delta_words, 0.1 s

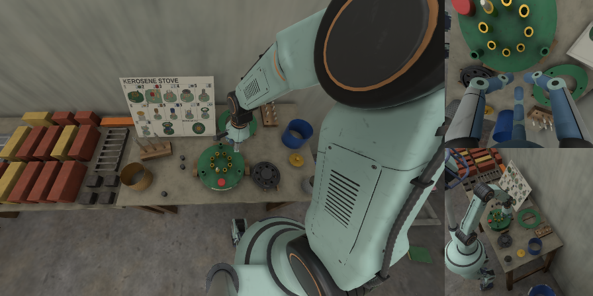R 56 595 334, -1 100 1, 2 -1 100, 20, tips 0 -19 146, 16 9 146, -16 9 146. Base. Head 0 62. Camera 747, 0 89 46, 100 0 0

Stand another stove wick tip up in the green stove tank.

R right 33 down 5 away 42 tipaway 0 open 1t500500500i500500500m500500500 B500500500 E500499
